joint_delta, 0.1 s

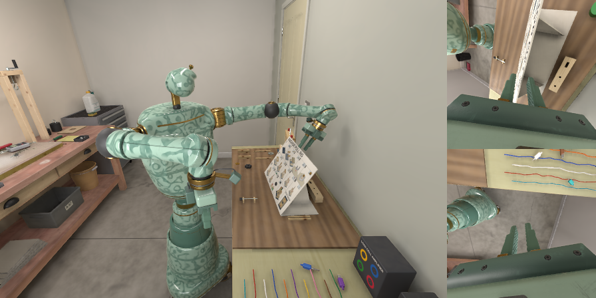R joints 118 26 -112 61 -102 110 -71, 586 -231 353, 0 0 -100, 91 -41 0, 17. L joints 104 58 -100 45 -130 152 -113, 447 509 294, -32 -37 -87, 56 67 -49, 24. Torso joints 382. Base. Camera 964 -464 765, -71 57 -41, 65 76 -5

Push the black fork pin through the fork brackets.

R501501501502500501501500 L586542457620538478600500 B500500500
